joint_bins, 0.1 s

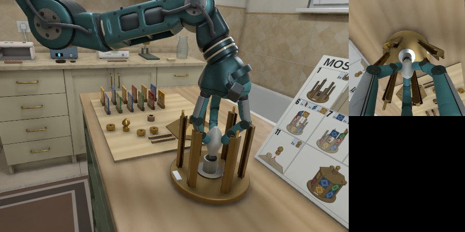R joints 52 25 81 -17 -70 -155, 367 -411 107, 0 0 -100, -24 97 0, 26, tips 0 -21 151, 19 11 152, -19 11 152. Torso joints 812. Base. Camera -6 -637 324, 68 63 -39, 70 -71 7

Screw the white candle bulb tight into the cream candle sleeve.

127 129 126 122 127 137 20 128 128 128 128 128 128 128 128 127 128 128 128 128
